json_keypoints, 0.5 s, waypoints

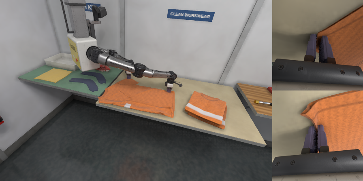R 581 -646 815, 1 -2 -100, -79 -62 0, 6. L 397 -205 814, 0 -1 -100, -64 -77 1, 10. Base. Camera -369 -1300 1555, 52 64 -57, 80 -60 5
{"right": {"points": [579.2, -643.3, 934.6, 590.9, -638.2, 814.6, 570.8, -654.0, 814.7]}, "left": {"points": [397.6, -204.5, 934.2, 387.3, -216.9, 814.3, 406.9, -193.5, 814.1]}, "base": [0.0, 0.0, 0.000]}

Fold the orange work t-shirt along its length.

{"right": {"points": [578.4, -642.1, 931.8, 588.0, -638.8, 811.8, 572.3, -651.2, 811.9]}, "left": {"points": [397.4, -203.5, 931.3, 388.2, -213.1, 811.3, 404.6, -193.6, 811.2]}}
